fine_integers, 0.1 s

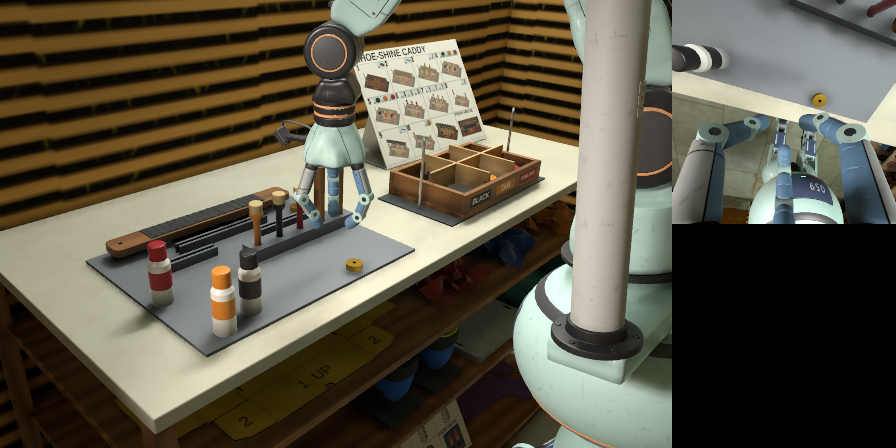R 326 175 137, -1 -1 -100, -22 -97 1, 40, tips 0 -28 147, 24 14 146, -24 14 147. Base. Camera -281 782 527, 64 -64 -43, -70 -71 2
32624,17503,13742,31099,-3537,-65,3977,0,-2817,14665,2406,1417,14642,-2379,1391,14673,0,0,0

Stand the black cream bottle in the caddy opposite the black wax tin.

34100,22807,14238,31213,-3552,-106,4016,0,-2825,14663,2423,1437,14646,-2407,1382,14663,6,10,5
